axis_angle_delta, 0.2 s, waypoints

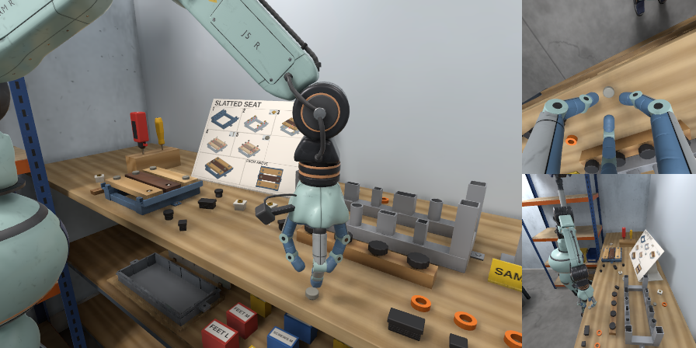R 281 -516 54, 0 0 -100, 82 57 0, 36, tips 0 -26 147, 22 13 147, -22 13 147. Base. Camera -114 -726 354, 74 60 -30, 62 -78 -2

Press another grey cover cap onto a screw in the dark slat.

position: -0.3 0.1 -2.2; thumb: 0.0 0.0 0.0; index: 0.0 0.0 0.0; middle: 0.0 0.0 0.0
base: 0.0 0.0 0.0
